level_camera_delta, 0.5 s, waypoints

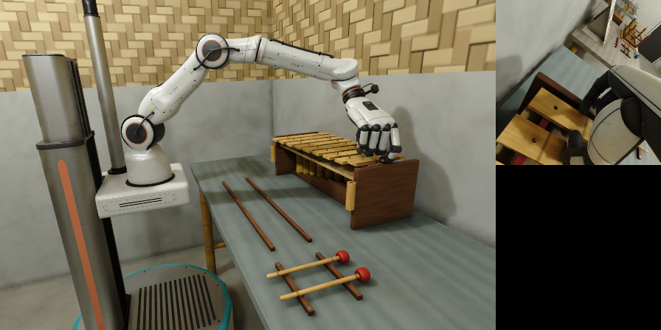R 372 251 816, 2 100 0, 33 0 -94, 19, tips 24 39 155, 24 94 156, 9 64 89, -14 61 80, -31 59 72. Base. Camera 434, -1 29 96, 100 4 0

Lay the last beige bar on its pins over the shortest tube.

R500500500500500500502t500498500i500501500m500500500r500500500l501500500 B500500500
